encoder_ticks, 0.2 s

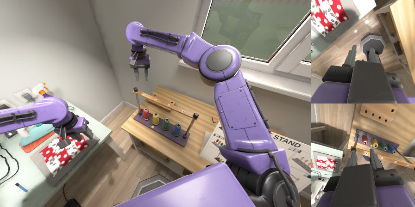R joints 123 9 53 54 -12 -108 87, 615 -106 351, 0 0 -100, -33 -94 0, 41. L joints 153 41 25 123 -38 -70 61, 420 228 225, 0 0 -100, -9 -100 0, 40. Torso joints 745. Base. Camera 124 -23 697, 62 -21 -76, -31 -95 0
3453,2154,2655,2657,1910,823,3034,41,3783,2516,2338,3448,1618,1249,2744,40,745,0,0,2048

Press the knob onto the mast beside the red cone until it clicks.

3472,2248,2650,2718,1877,825,2997,63,3783,2517,2337,3448,1617,1249,2744,40,744,0,0,2048
